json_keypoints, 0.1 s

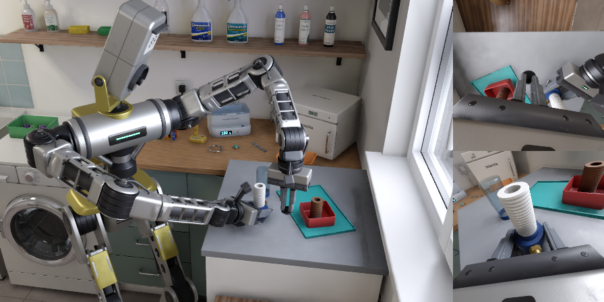R 342 310 22, -20 90 -39, 98 22 0, 58. L 480 295 114, 0 0 -100, -85 -52 0, 11. Base. Camera 1247 -472 851, -72 52 -46, 59 81 0
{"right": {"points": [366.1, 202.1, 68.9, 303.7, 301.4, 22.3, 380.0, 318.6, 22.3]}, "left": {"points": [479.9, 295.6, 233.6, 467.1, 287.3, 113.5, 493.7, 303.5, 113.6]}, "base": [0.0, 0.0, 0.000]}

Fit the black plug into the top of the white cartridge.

{"right": {"points": [365.4, 202.6, 69.3, 309.6, 303.4, 22.5, 373.1, 317.5, 22.4]}, "left": {"points": [432.7, 300.9, 252.5, 423.8, 295.4, 132.6, 441.0, 305.9, 132.5]}}
